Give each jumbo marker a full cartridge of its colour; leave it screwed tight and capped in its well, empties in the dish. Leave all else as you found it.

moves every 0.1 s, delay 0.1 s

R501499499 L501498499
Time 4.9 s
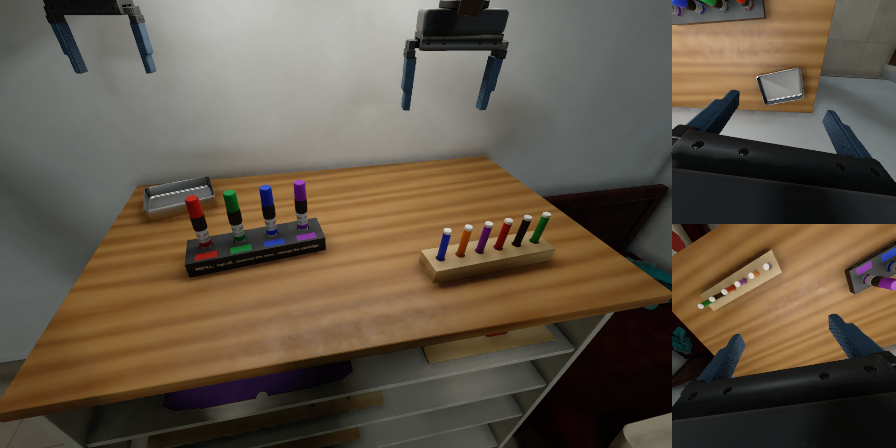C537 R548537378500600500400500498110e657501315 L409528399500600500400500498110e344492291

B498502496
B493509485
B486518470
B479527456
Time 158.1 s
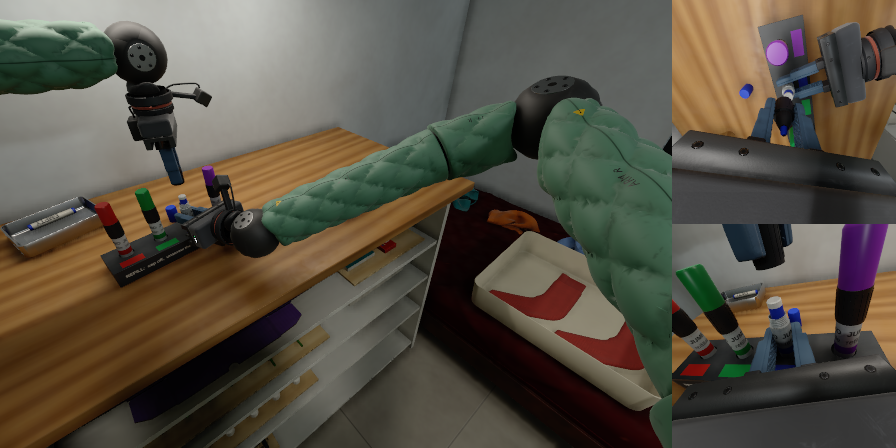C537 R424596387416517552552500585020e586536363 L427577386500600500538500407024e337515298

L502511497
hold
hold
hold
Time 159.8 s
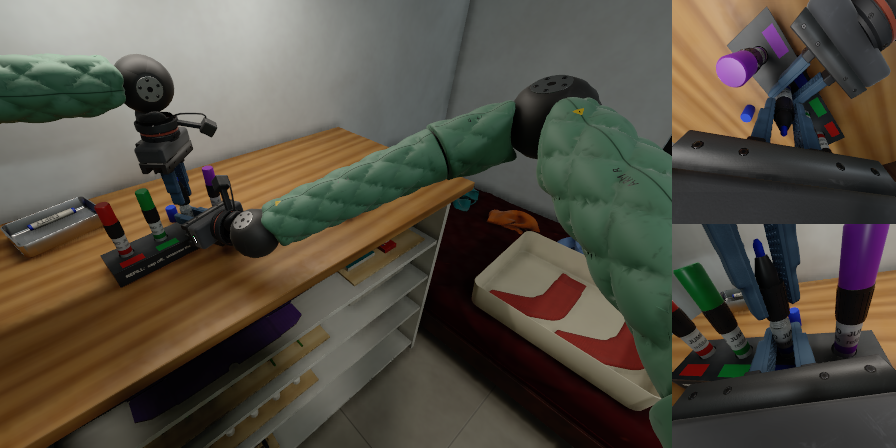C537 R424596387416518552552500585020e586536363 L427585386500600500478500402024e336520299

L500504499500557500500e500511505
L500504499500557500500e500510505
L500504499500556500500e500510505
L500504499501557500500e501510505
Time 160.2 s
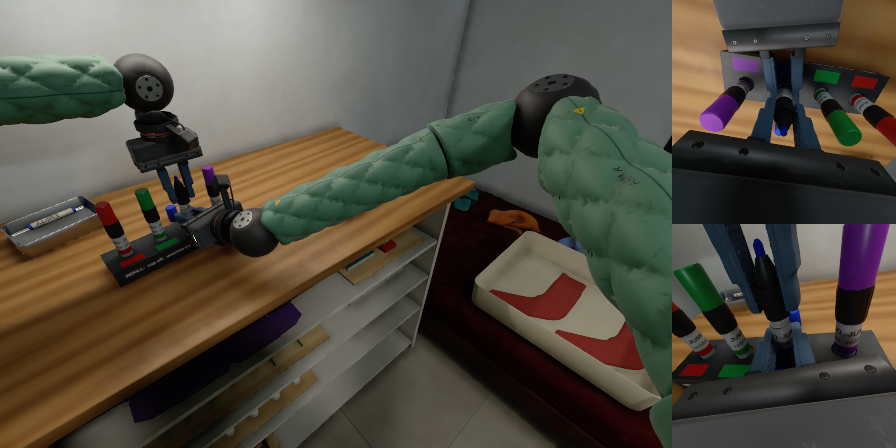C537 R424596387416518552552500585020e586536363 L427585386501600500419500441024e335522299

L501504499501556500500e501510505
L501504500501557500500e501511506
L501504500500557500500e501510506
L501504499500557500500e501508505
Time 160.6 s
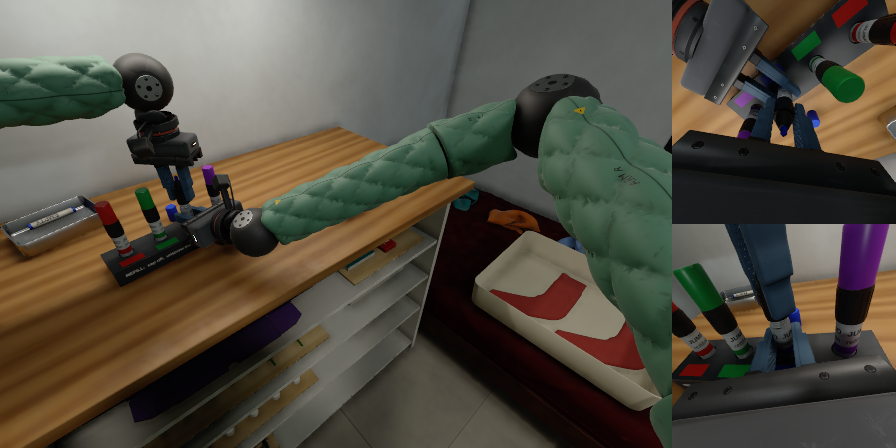C537 R424596387416518552552500585020e586536363 L427585386501600500402501519024e335525299

L501504499500557500500e501511506
L501504499501557500500e500509504
L501504500501556500500e500509504
L501504499500556500500e501509505
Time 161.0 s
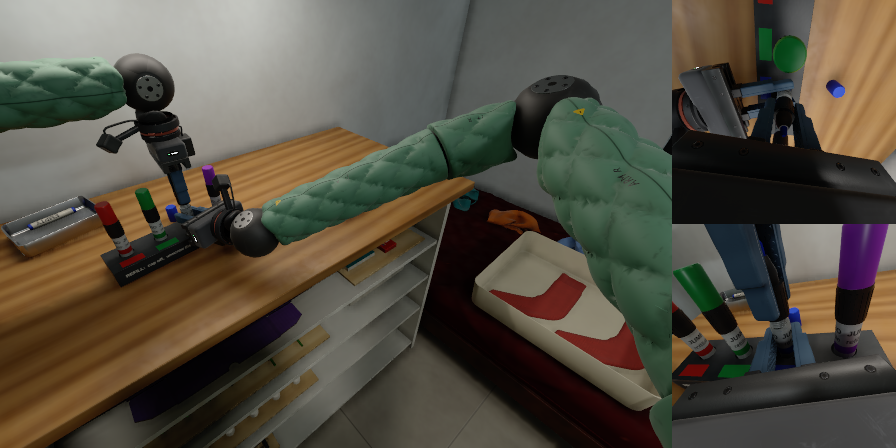C537 R424596387416518552552500585020e586536363 L427585385500600500455500589024e335527300

L501504499500557500500e501510505
L501504500500557499500e500510504
L501504500500557499500e500510504
L501504499500556500500e501509505
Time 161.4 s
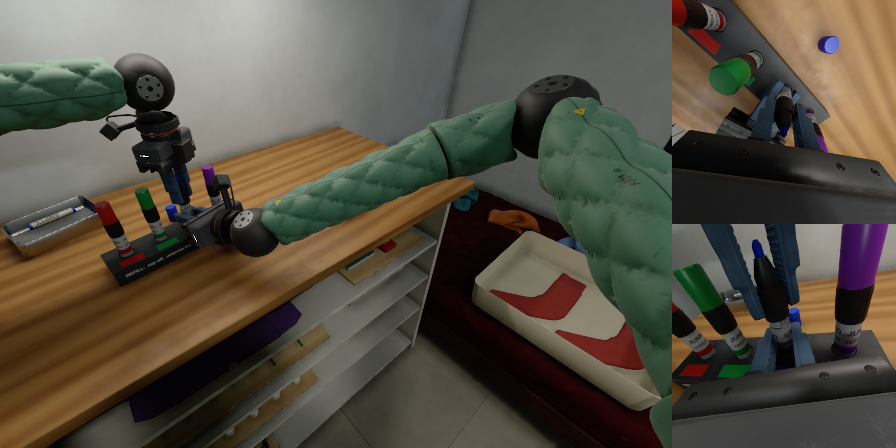C537 R424596387416518552552500585020e586536363 L427585385500600499525501597024e334529300

L501504499501556500500e501508504
L501502500501557499500e501509504
L501500499500557500500
L501500499500557500500e501509505
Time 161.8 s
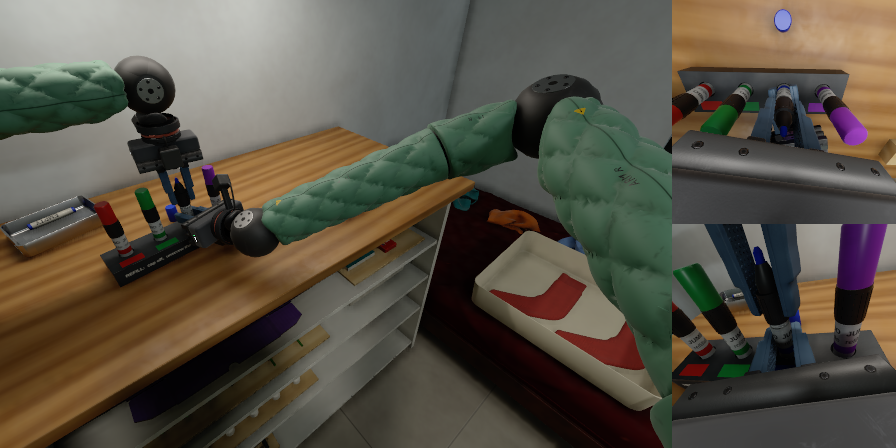C537 R424596387416518552552500585020e586536363 L427586385500600499592500539024e334532301

L501500499501557500500
L501500499500556500500e501507504
L501500499500556500500
L501500499500541500500e502504504
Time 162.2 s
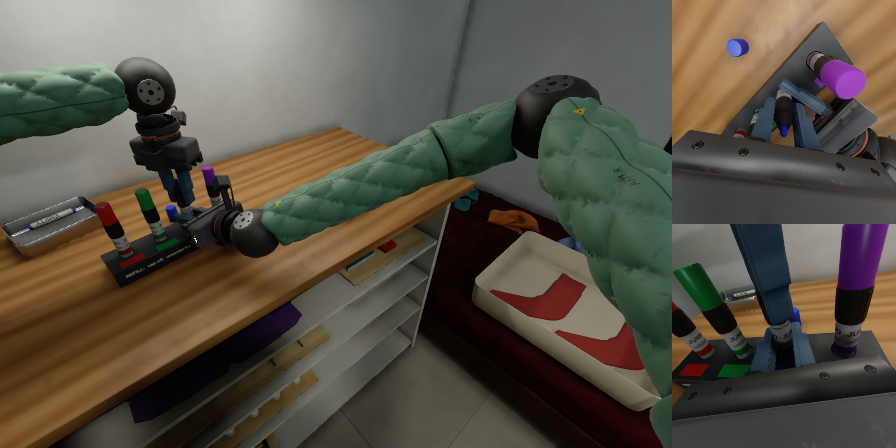C537 R424596387416518552552500585020e586536363 L427586385499600500591500459024e334534301

L501500499500518500500
hold
hold
L501500499500498500510
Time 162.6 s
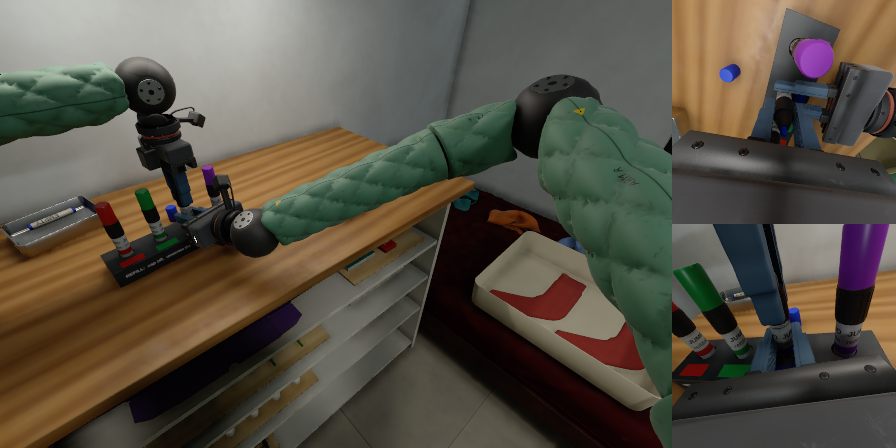C537 R424596387416518552552500585020e586536363 L427586385499600500578500437024e334534301

L501500499500493500500
L501500499500475500500
L501498499501456500500e502498502
L501498499501447500500
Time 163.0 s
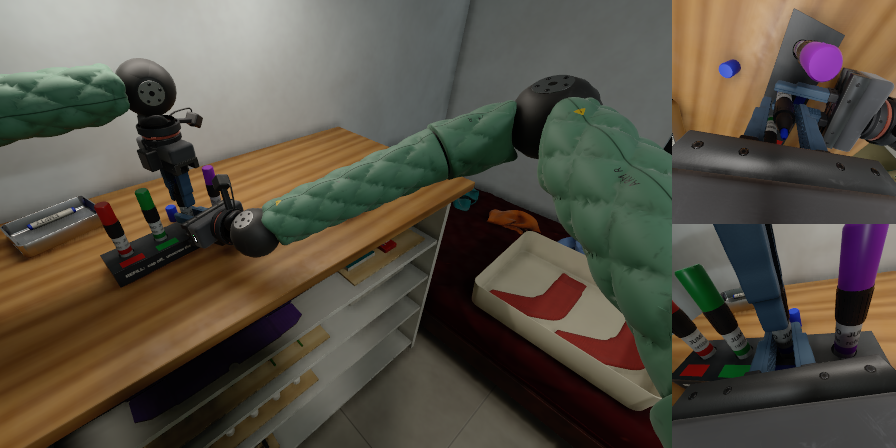C537 R424596387416517552552500585020e586536363 L427587385500600499591500458034e334534301

L501497499500444500500e502496502
L501498499500444500500
L501498499500444500500e503498504
L501499499500444500500
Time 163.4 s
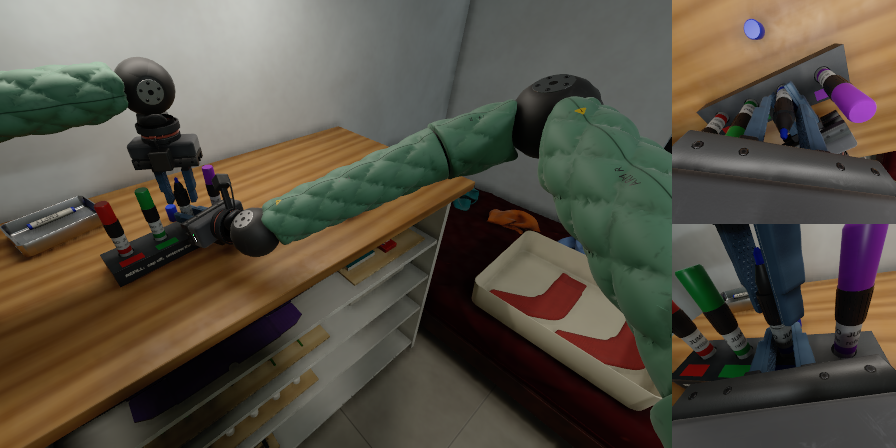C537 R424595387416517552552500585020e586536363 L427586385500600500593500536034e334532300

L501498499500444500500e503496503
L501498499500444500500
L501498499500445500500e503496503
L501499499500445500500
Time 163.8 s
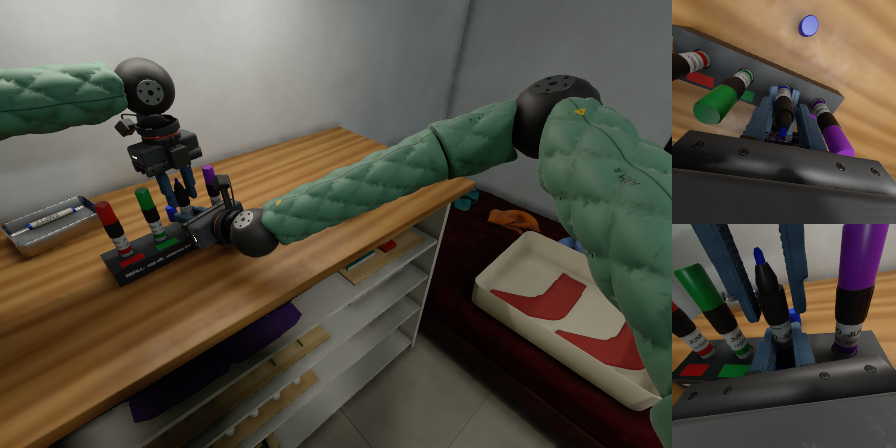C537 R424595387416517552552500585020e586536363 L427586385500600500547500588034e334530300

L501498499500444500500e503496503
L501498499500444500500
L501498499500444500500e504496504
L501499499500444500500
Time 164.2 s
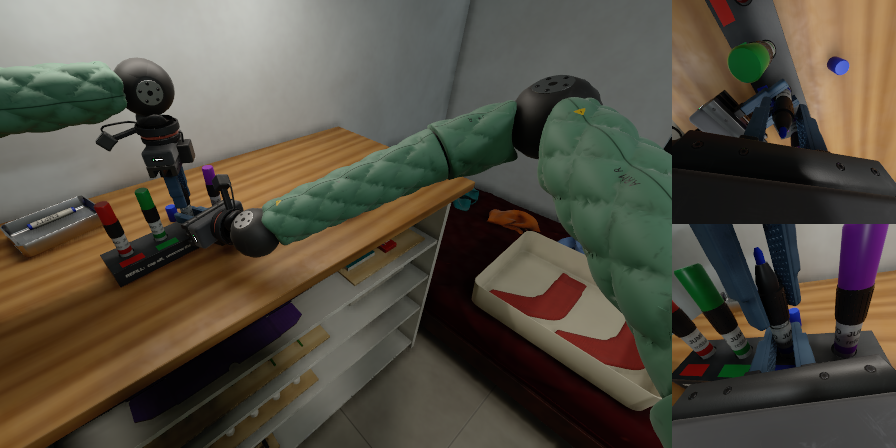C537 R424595387416517552552500585020e586536363 L427587385501600500459500591034e334528300

L501498499500445500500e503496503
L501498499500444500500
L501498499500445500500e504496504
L501499499500445500500
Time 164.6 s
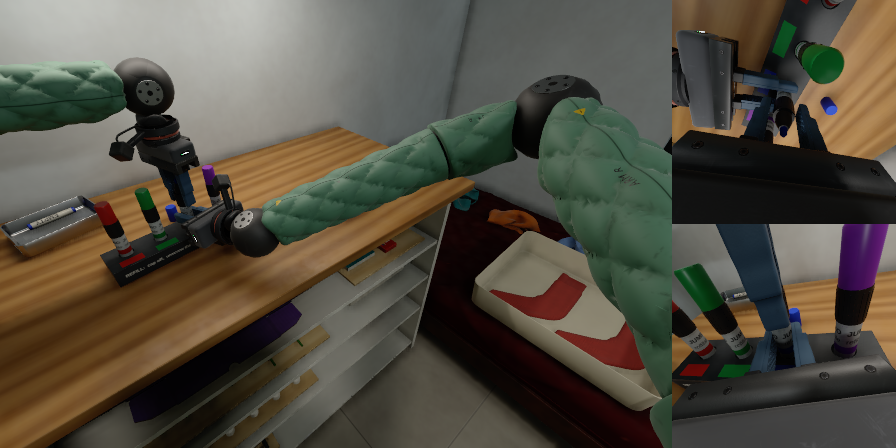C537 R424595387416517552552500585020e586536363 L427587385501600500405500532034e335525299

L501498500500445500500e504495504
L501498499500444500500
L501498499500445500500e504496504
L501498499500445500500
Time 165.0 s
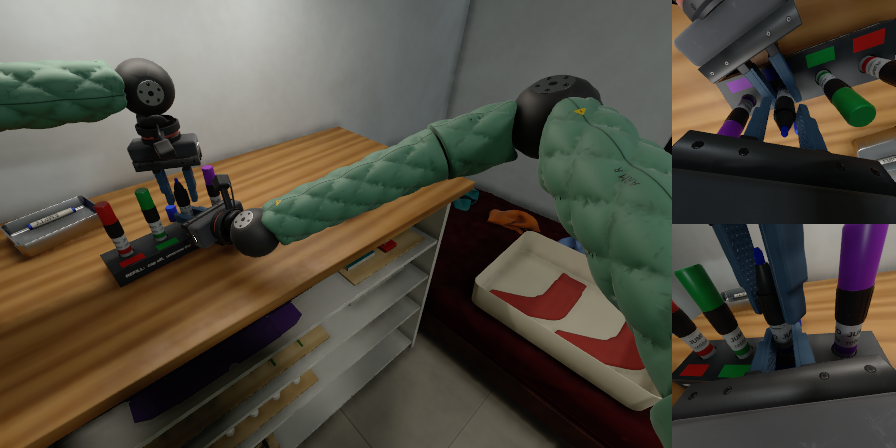C537 R424595387416517552552500585020e586536363 L427587385500600500411500454034e335523299

L501498499500445500500e504495504
L501499499500444500500
L501498499500444500500e504493503
L501498499500444500500
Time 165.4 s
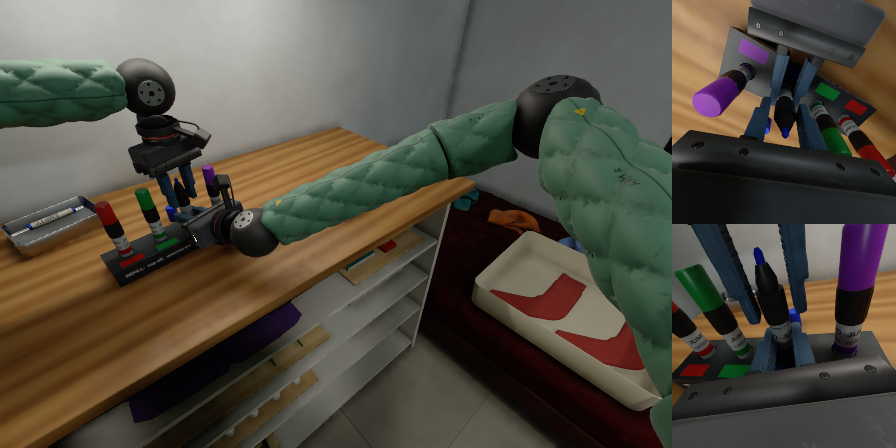C537 R424596387416517552552500585020e586536363 L427587385500600500472500404034e336520299

L501497499500445500500
L501498499500455500500e503496503
L500499499500476500500
L501498499500493500500
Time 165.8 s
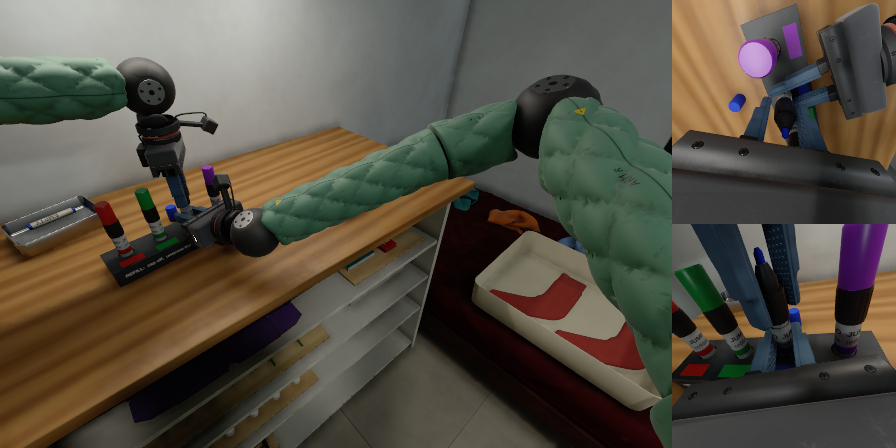C537 R424595387416517552552500585020e586536363 L427587385500600500540500408034e337518298

hold
hold
L501499498500502500466
L500498498500508501500
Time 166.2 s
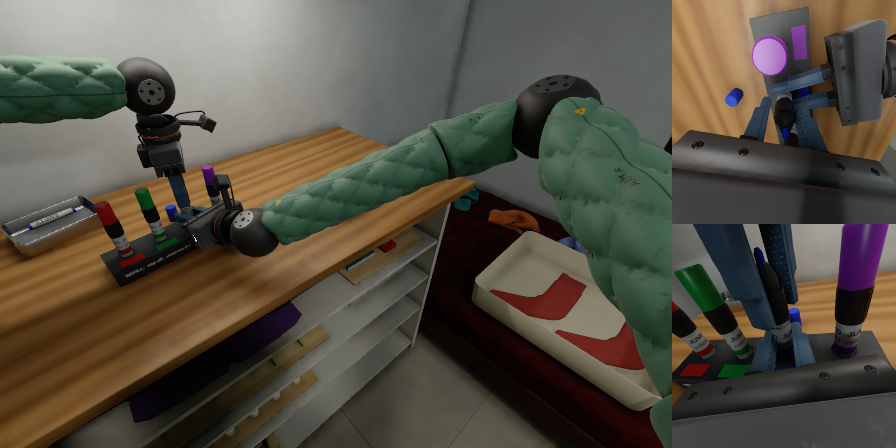C537 R424595387416517552552500585020e586536363 L427587385500600500542500409034e337518298

L500498498501526501500
L501498499501544500500e500508504
L500499499500554500500
L500498499500555500500e501508505
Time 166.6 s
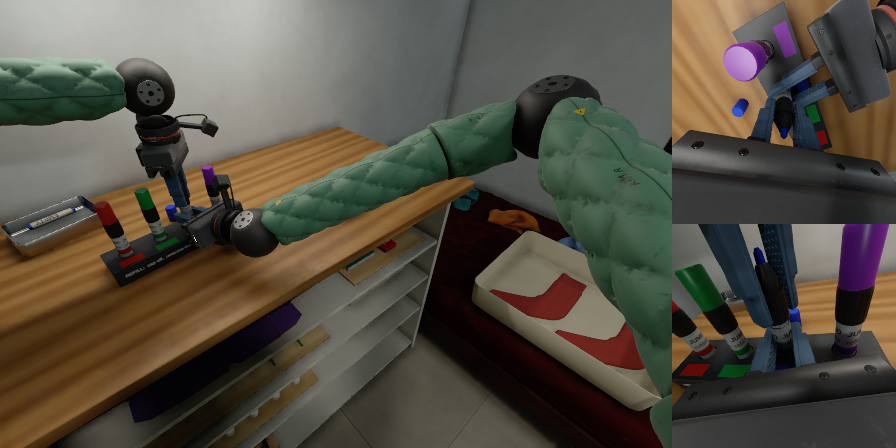C537 R424595387416517552552499585020e586536363 L427587385500600500498500400024e336520298

L501498499500555500500
L501498499500555500500e501507505
L501498499500556500500
L501498499500555500500e501509506
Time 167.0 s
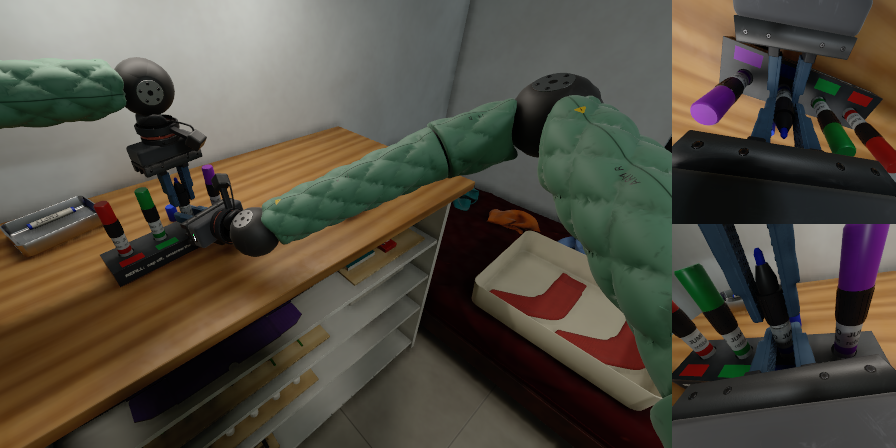C537 R424595387416518552552500585020e586535363 L427587385500600500426500433024e335523299

L501499499500555500500e501507505
L501498499500556500500
L501498499500556500500e501508505
L501498499500556500500
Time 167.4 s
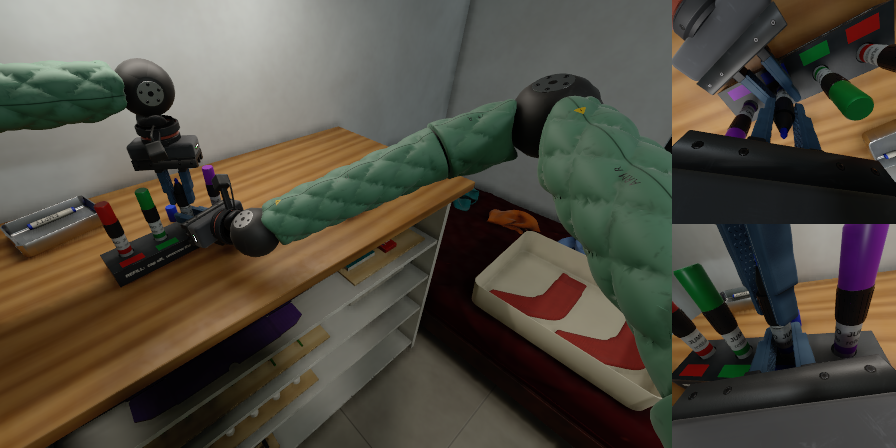C537 R424595387416518552552500585020e586535363 L427587385500600500400500507024e335525299

L501498499500556500500e500508504
L501498499500555500500
L501498499500555500500e501506504
L501498499500556500500
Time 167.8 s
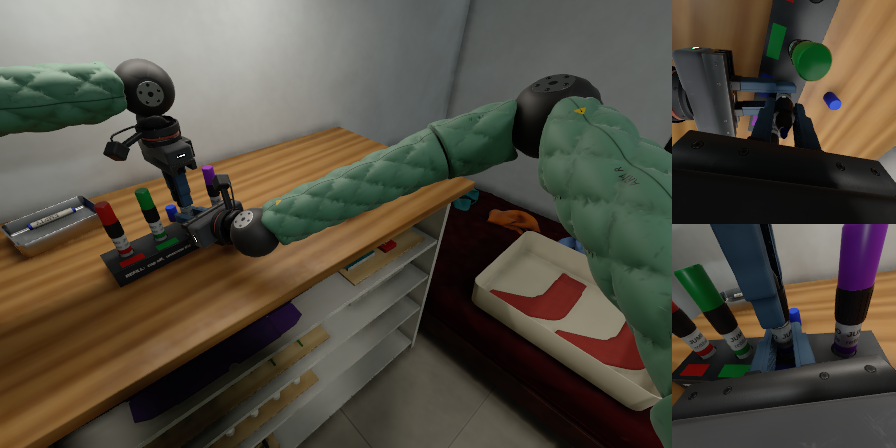C537 R424595387416517552552500585020e586536363 L427587385500600500437500578024e334528300

L501498499500555500500e502506505
L501498499499555500500
L501498499499556500500e502505505
L501498499500555500500
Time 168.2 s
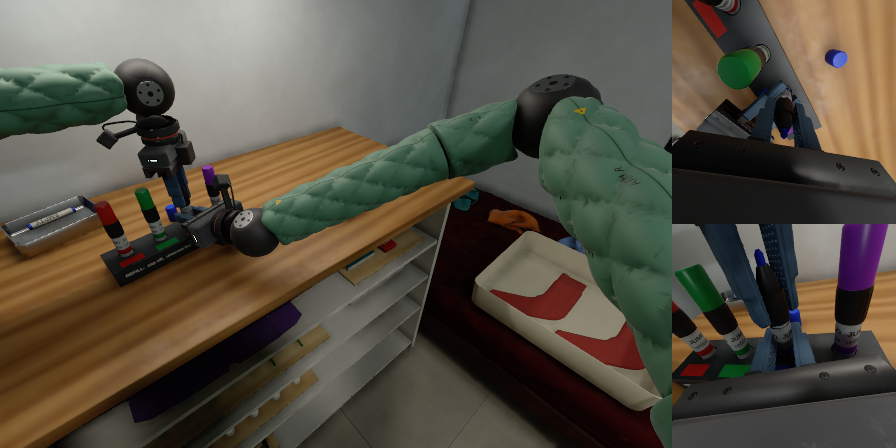C537 R424595387416517552552500585020e586536363 L427587385500600500512500599024e334530300

L501498499500556500500e501506504
L501498498500555500500
L501498498500555500500e502506505
L501498499499554500500
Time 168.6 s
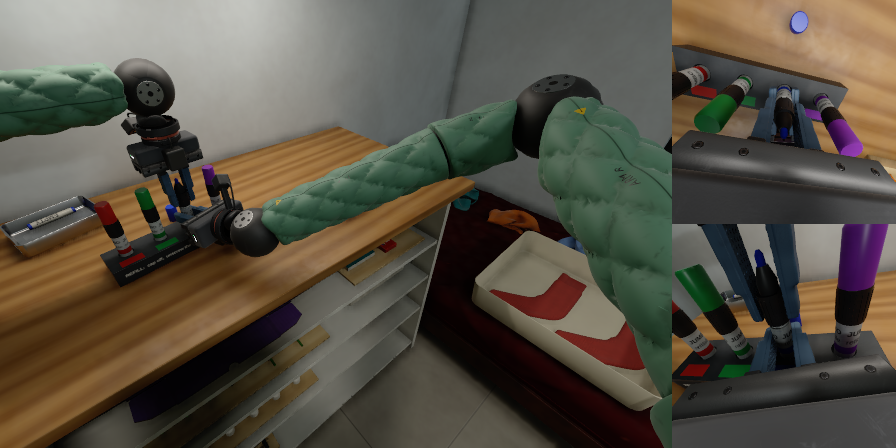C537 R424595387416517552552500585020e586536363 L427587385500600500580500560024e334532300

L501498499499556500500e502505505
L501498499500556500500
L501498498500556500500e502504504
L501498498500555501500
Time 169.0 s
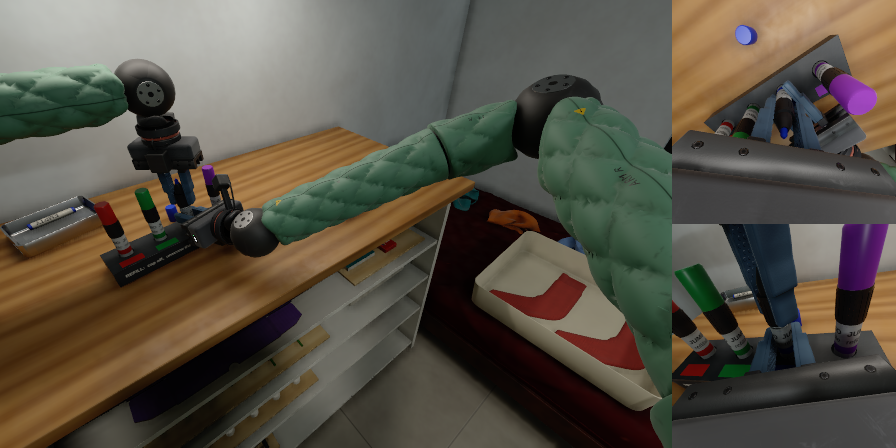C537 R424595387416517552552500585020e586536363 L427587385500600500598500482024e334534300

L501498499500545501500
L500498499500524500500
hold
hold
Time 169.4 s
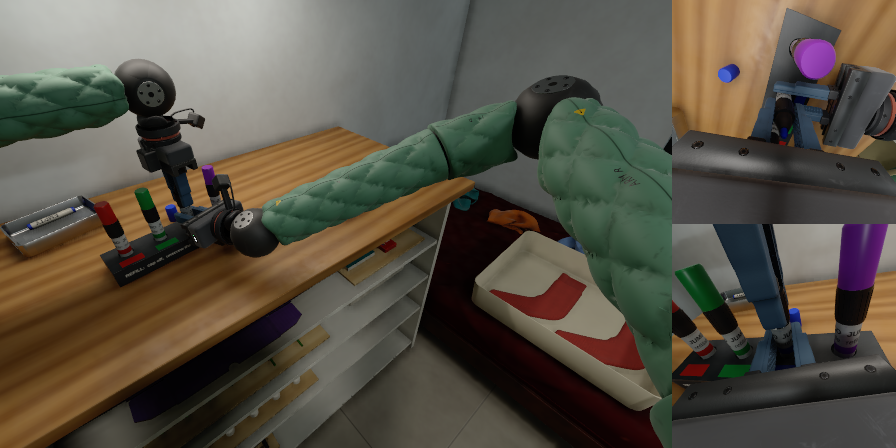C537 R424595387416517552552499585020e586535363 L427587385500600500577500436024e333535300

hold
L501498499500498501510
L501498499499493501500
L501498499499474500500e503497504
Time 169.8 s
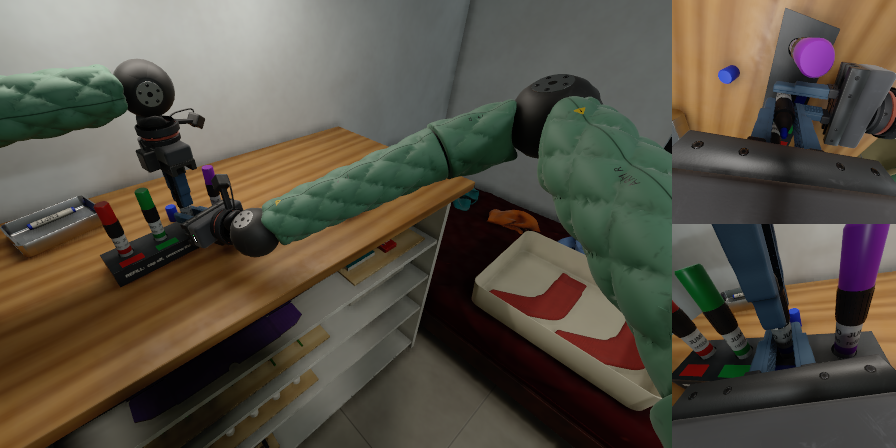C537 R424595387416517552552500585020e586536363 L427587385500600500578500438024e334535301

L501498498500455500500
L501498498501447501500e502496502
L501498499500446501500
L501498500500445500500e503498504
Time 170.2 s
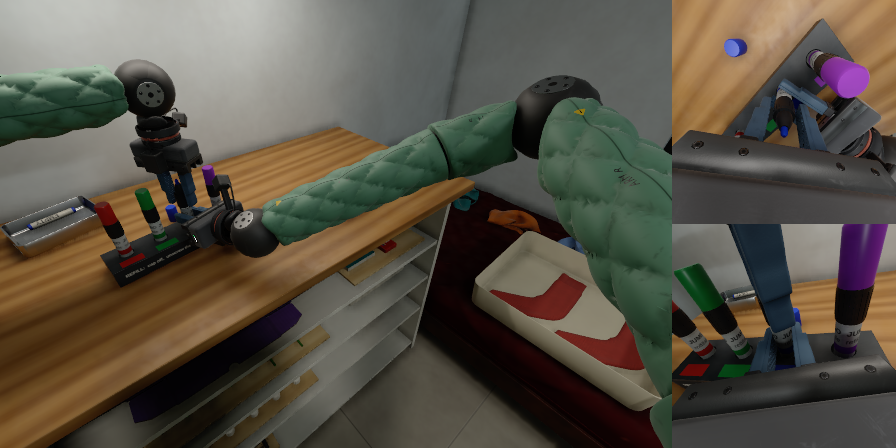C537 R424595387416517552552500585020e586536363 L427587385500600500600500495034e334533301

L501498499500444500500
L501498499500444500500e502496502
L501498499500444500500
L501498499500444500500
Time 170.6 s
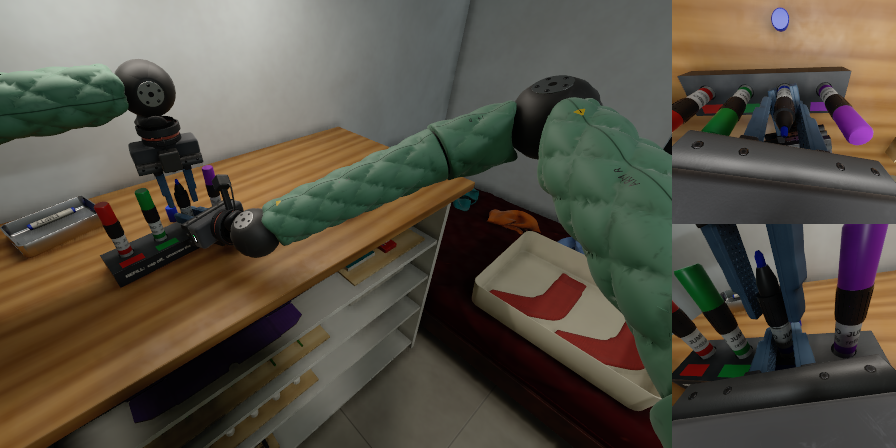C537 R424596387416517552552500585020e586536363 L427587385500600500572500570034e334531300

L501499499500445500500e502496502
L501499499500445500500
L501497499500444500500
L501498499500445500500e503499504
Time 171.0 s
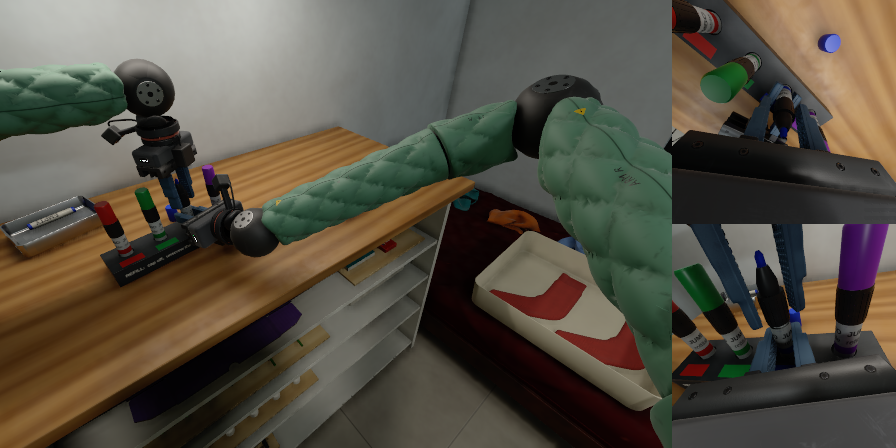C537 R424595387416517552552500585020e586536363 L427587385501600500509500600034e334529300

L501498499500444500500
L501498499500444500500e503495503
L501499499500445500500
L501498499500443500500e504496504
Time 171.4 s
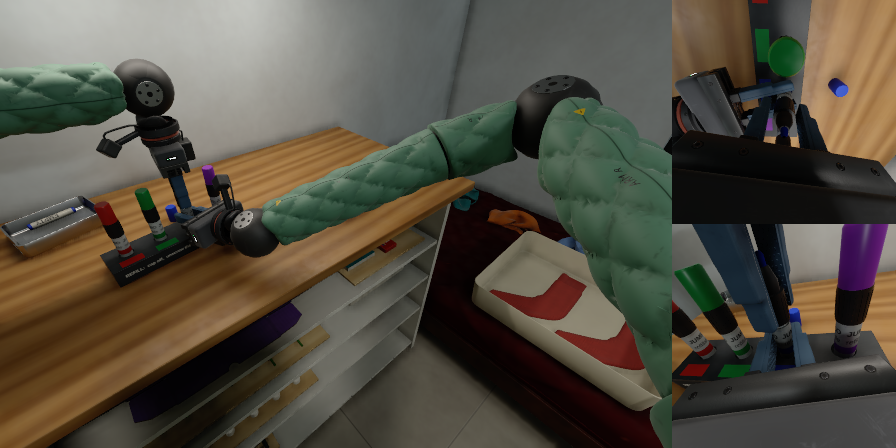C537 R424596387416517552552500585020e586536363 L427587385501600500427500568034e334527299

L501498499500444500500
L500498499500446500500e504494503
L500499499500445500500
L501497499500444500500
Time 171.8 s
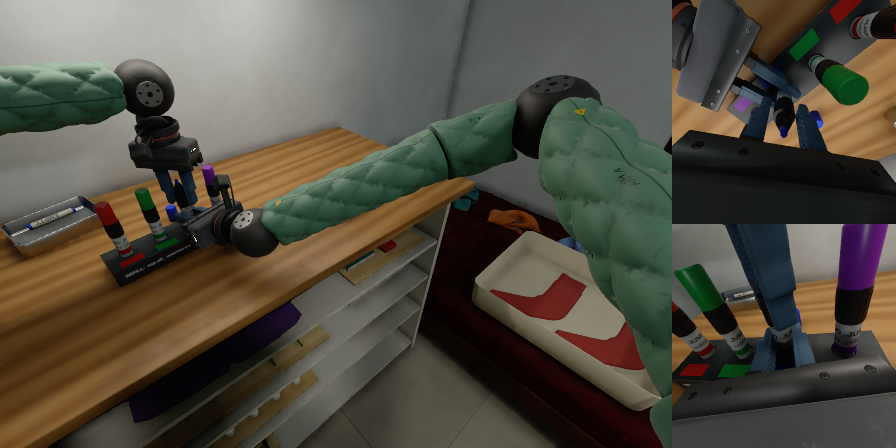C537 R424596387416517552552500585020e586536363 L427587385500600500400500505034e335525299

L501498499500444500500e504496504
L501498499500444500500
L501498499500444500500e504495504
L501499499500444500500
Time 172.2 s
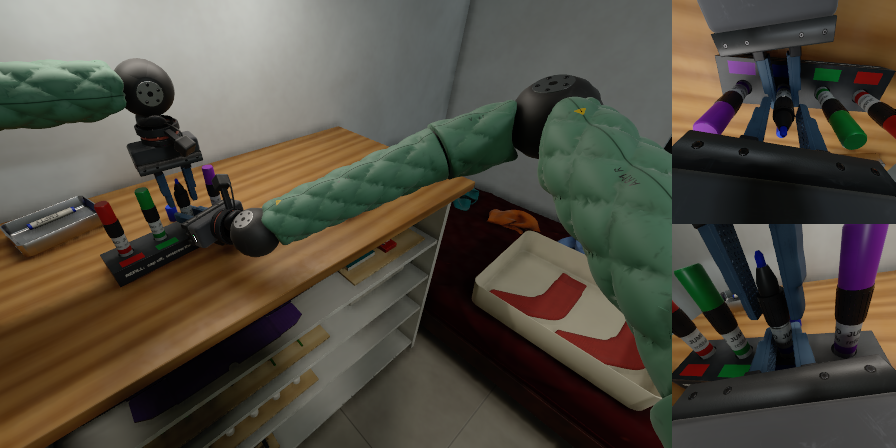C537 R424595387416517552552500585020e586536363 L427587385500600501428500430034e335523299

L501498499500445500500e504495504
L501498499500445500500
L501498499500445500500e505493504
L501499499500456500500
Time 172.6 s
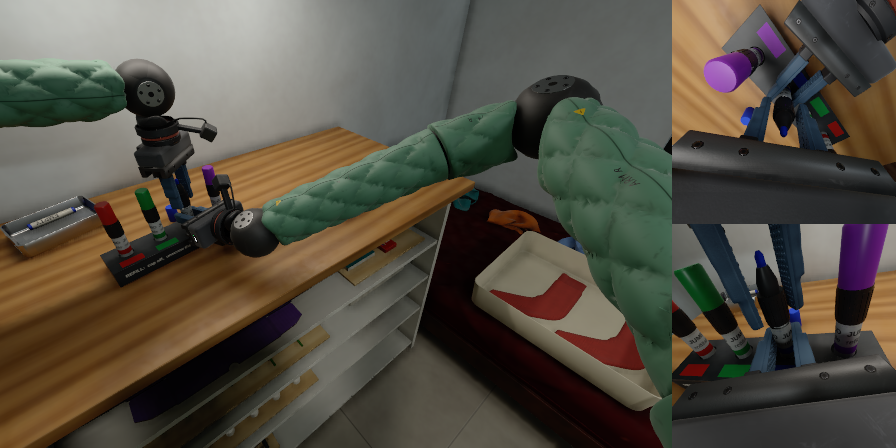C537 R424596387416517552552500585020e586536363 L427587385500600500502500400034e336520298

L501498499500477500500
L501498499500493500500
hold
hold
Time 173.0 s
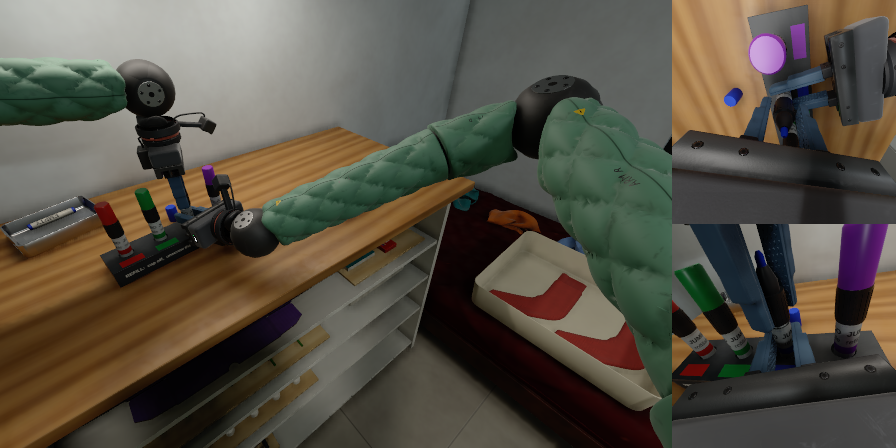C537 R424596387416517552552500585020e586536363 L427587385500600500542500409034e336518298

L501498499501502500466
L501498499501508500500
L501498499500526500500
L501498499500544500500e502506506
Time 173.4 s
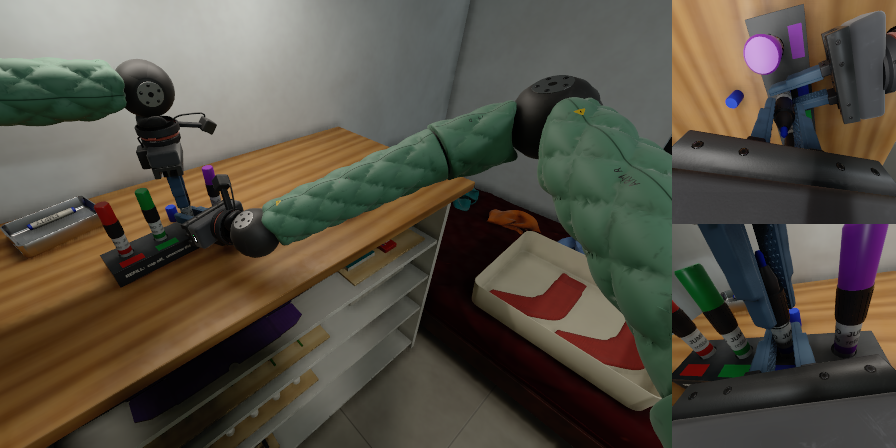C537 R424595387416517552552500585020e586536363 L427587385500600500526500404024e336520298

L501499499500554500500
L501498499500554500500e501507505
L501499499500555500500
L501498499501556500500e501509505
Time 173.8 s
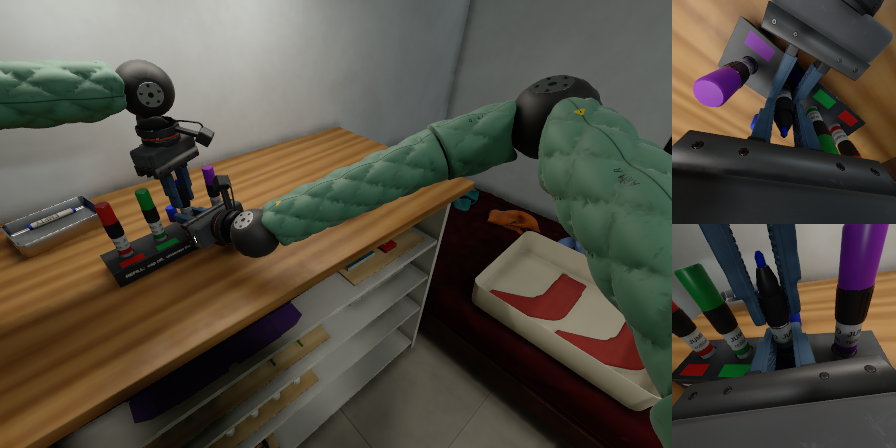C537 R424596387416517552552500585020e586536363 L427587385500600500449500414024e335522299

L501498499500555500500
L501498499500555500500e501507505
L501498499500555500500
L501498499500555500500e501508505
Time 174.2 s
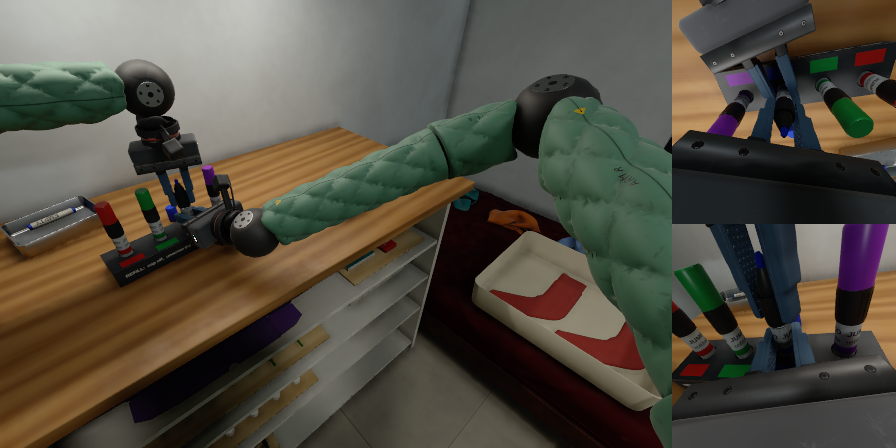C537 R424596387416517552552500585020e586536363 L427587385500600500405500467024e335524299

L501499499500555500500
L501498499500555500500e501506504
L501498499500556500500
L501498499500555500500e501505504
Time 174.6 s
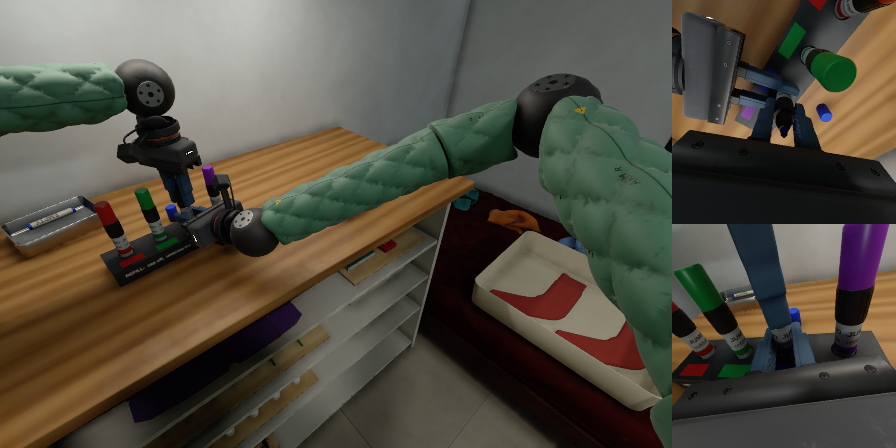C537 R424595387416517552552500585020e586535363 L427587385500600500416500555024e335527299

L501498499500555500500
L501498499500555500500
L501498499500556500500e501506504
L501498499500556500500
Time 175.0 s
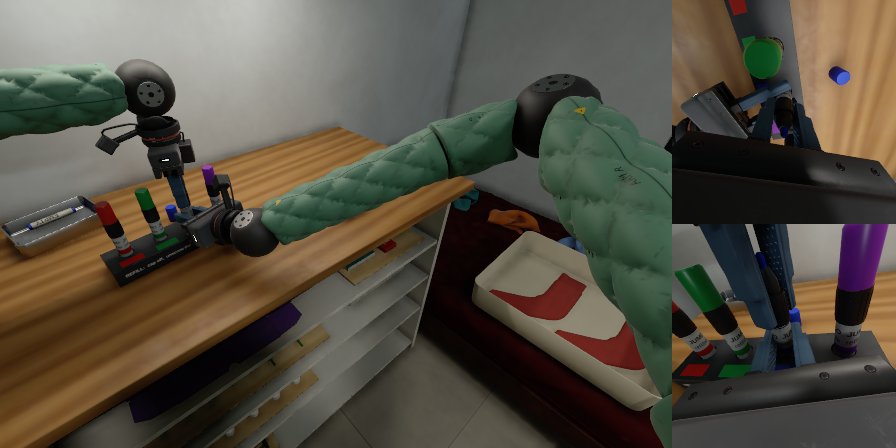C537 R424595387416518552552500585020e586536363 L427587385500600500483500599024e334529300

L501498499500555500500
L501498499499556500500e502508506
L501498499499555500500
L501498499500556500500e502503504
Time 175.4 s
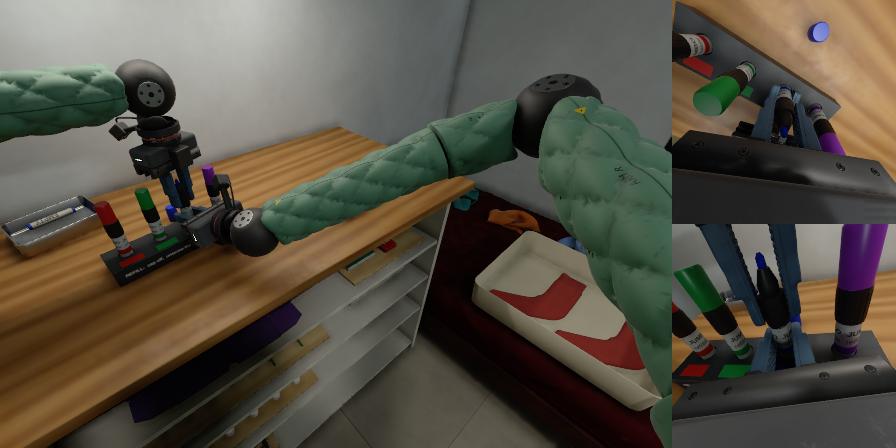C537 R424595387416518552552500585020e586536363 L427587385500600500559500581024e334531300

L501498499500555500500
L501498499500555500500
L501498499500555500500e501507504
L500498499500556500500
